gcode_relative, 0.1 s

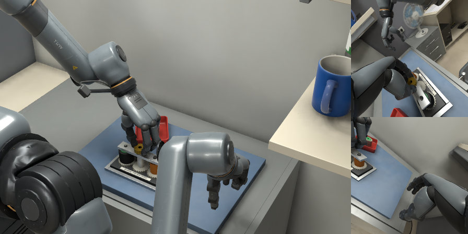R 434 -338 117, 1 0 -100, 100 -6 1, 60, tips 17 9 124, 27 85 125, 6 85 125, -13 40 67. L 498 -92 106, 1 -1 -100, 20 98 -1, 18, tips 18 -30 123, 25 -67 125, 6 -61 123, -14 -43 56. Camera -315 -601 885, 72 37 -59, 46 -89 1

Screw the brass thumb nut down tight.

T1 G91 G1 X0.0 Y0.0 Z0.0 A0.0 B0.0 C0.0 S59.8
T2 G91 G1 X-0.4 Y-0.3 Z1.2 A0.0 B0.0 C0.0 S2.8
